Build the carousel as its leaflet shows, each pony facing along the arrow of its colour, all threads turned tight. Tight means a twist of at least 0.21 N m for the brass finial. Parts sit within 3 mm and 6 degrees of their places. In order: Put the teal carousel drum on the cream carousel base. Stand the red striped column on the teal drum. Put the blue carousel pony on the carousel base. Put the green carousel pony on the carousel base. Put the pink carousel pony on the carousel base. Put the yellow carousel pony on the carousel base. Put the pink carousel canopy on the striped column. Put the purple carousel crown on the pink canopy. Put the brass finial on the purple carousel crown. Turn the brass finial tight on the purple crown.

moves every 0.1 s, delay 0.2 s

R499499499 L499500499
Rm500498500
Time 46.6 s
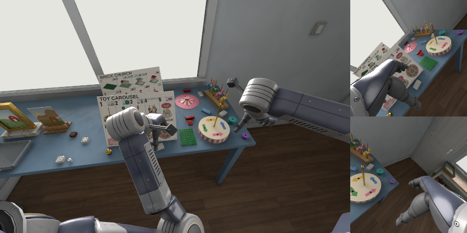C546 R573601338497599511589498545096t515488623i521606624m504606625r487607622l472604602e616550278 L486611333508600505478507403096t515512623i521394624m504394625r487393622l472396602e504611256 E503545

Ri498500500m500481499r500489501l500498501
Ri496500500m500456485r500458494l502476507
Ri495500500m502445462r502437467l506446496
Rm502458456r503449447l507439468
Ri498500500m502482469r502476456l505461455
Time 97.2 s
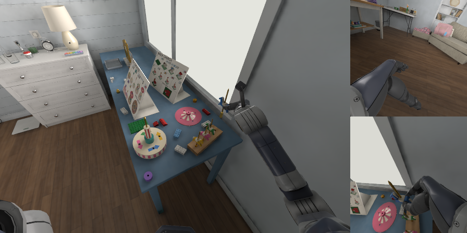C546 R562603369463562569589503545005t515531624i516556626m507545563r490543556l478542551e596616270 L392711238435565541553500585096t515512623i521394624m504394625r487393622l472396602e415618208 E503545

B500506496
B500515488
B499526480
B499537472
B500546465
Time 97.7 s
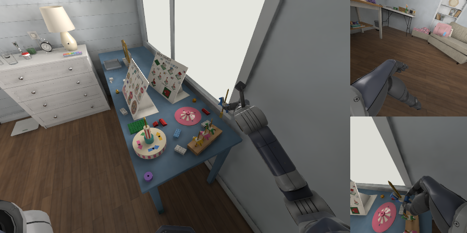C546 R561603369463562569589503545005t515531624i516556626m507545563r490543556l478542551e593616269 L391711238435564541553500585096t515512623i521394624m504394625r487393622l472396602e411618209 E503545

B500553459
B500559455
B501563452
B501565450
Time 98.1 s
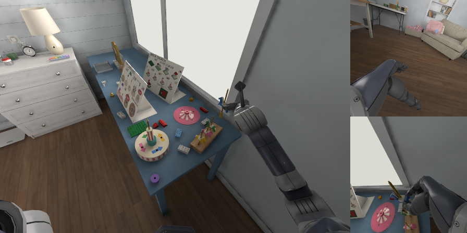C546 R562603369463562569589503545005t515531624i516556626m507545563r490543556l478542551e593616268 L392711238435564541553500585096t515512623i521394624m504394625r487393622l472396602e411618210 E503545

B501565450
B501564451
B500561454
Rt503512497 B500556457
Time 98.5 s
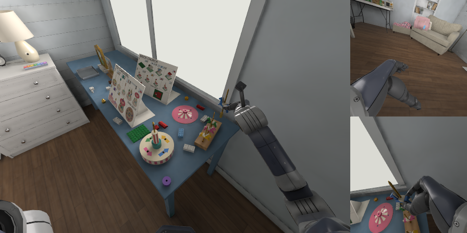C546 R562603369463562569589503545005t515531624i516556626m507545563r490543556l478542551e594616268 L393711238436565541553500585096t515512623i521394624m504394625r487393622l472396602e411618210 E503545

B500549462
B500540469
R503500500500500500500 B500531477
B500521484
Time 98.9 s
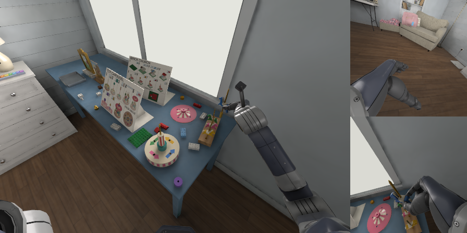C546 R562603369463562569589502545005t516530624i516556626m507545563r490543556l478542551e597616270 L393711238436565541553500585096t515512623i521394624m504394625r487393622l472396602e416618209 E503545

B500510492
B500505495
B500511491
B500524482
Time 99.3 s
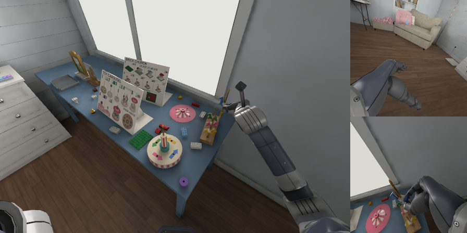C546 R563603369464562569589502545005t516530624i516556626m507545563r490543556l478542551e597616269 L393711238436565541553500585096t515512623i521394624m504394625r487393622l472396602e416618208 E503545

B500536474
B500545468
B501553462
B501559457
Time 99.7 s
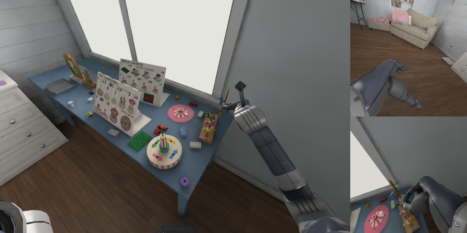C546 R561603369463562569589503545005t516530624i516556626m507545563r490543556l478542551e594616270 L391711238435564541553500585096t515512623i521394624m504394625r487393622l472396602e413618208 E503545

B502562453
B502564452
B502564452
B501562454
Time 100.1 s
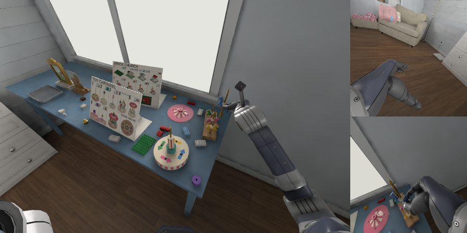C546 R562603369463562569589502545005t516530624i516556626m507545563r490543556l478542551e593616269 L392711238435564541553500585096t515512623i521394624m504394625r487393622l472396602e411618211 E503545

B501558457
B501552461
R502500499 B501544467
B501534474
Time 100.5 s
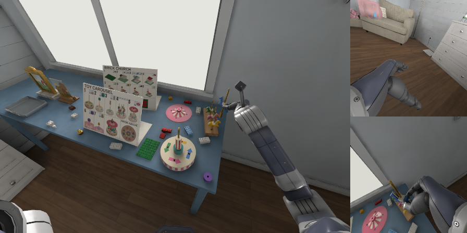C546 R562603369464562569589502545005t516530624i516556626m507545563r490543556l478542551e595616269 L393711238436565541553500585096t515512623i521394624m504394625r487393622l472396602e413618210 E503545

Rt500513497 B500523482
B500512491
B500506496
B500509493
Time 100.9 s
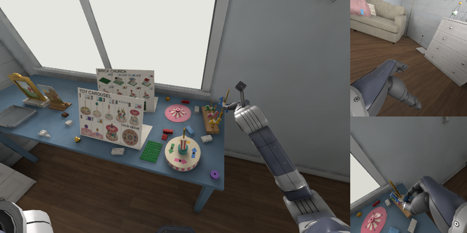C546 R563603368464562569589502545005t516530624i516556626m507545563r490543556l478542551e597616269 L393711238436565541553500585096t515512623i521394624m504394625r487393622l472396602e416618208 E503545

B500519486
B501531478
B501541471
B502550464
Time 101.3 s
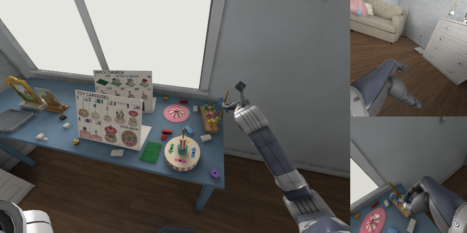C546 R561603369463562569589503545005t515530624i516556626m507545563r490543556l478542551e592616269 L391710238435564541553500585096t515512623i521394624m504394625r487393622l472396602e410618210 E503545

B502556460
B503560456
Rt502513496 B503563454
B503565452
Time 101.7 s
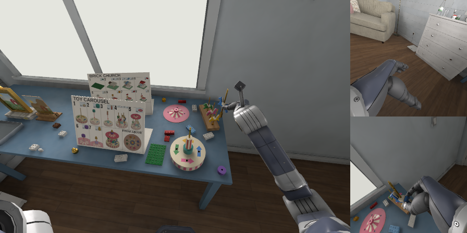C546 R562603369463562569589502545005t515530624i516556626m507545563r490543556l478542551e593616269 L392711238435564541553500585096t515512623i521394624m504394625r487393622l472396602e411618210 E503545

B503565452
B503563453
B503560456
B503555460
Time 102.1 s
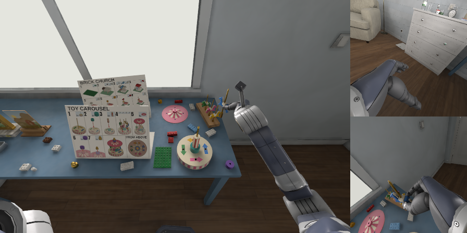C546 R562603369463562569589502545005t515531624i516556626m507545563r490543556l478542551e596616270 L393711238435565541553500585096t515512623i521394624m504394625r487393622l472396602e415618209 E503545

B502548465
B501539471
B501530478
B500520485
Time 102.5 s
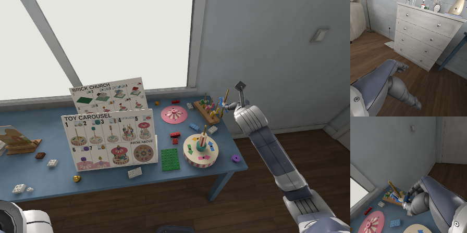C546 R562603369464562569589502545005t515531624i516556626m507545563r490543556l478542551e597616270 L393711238436565541553500585096t515512623i521394624m504394625r487393622l472396602e416618208 E503545

B500510493
hold
hold
hold
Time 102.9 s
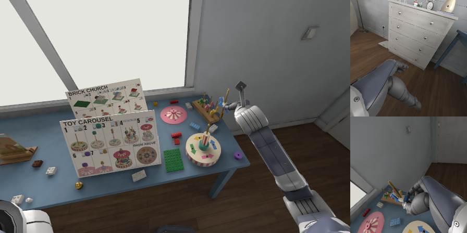C546 R563603368464562569589502545005t515531624i516556626m507545563r490543556l478542551e597616269 L393711238436565541553500585096t515512623i521394624m504394625r487393622l472396602e416618208 E503545

hold
hold
R498504495501502500500
R498511491501504500500
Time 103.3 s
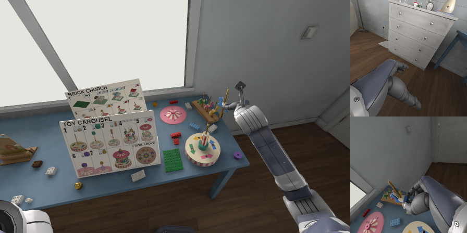C546 R562603369463562569589502545005t515531624i516556626m507545563r490543556l478542551e596616270 L392711238435565541553500585096t515512623i521394624m504394625r487393622l472396602e415618208 E503545

R496521486501507500500
R494529481502510500500e483521479
R492536478502512500500e478523473
R491539477502512500500e474524469
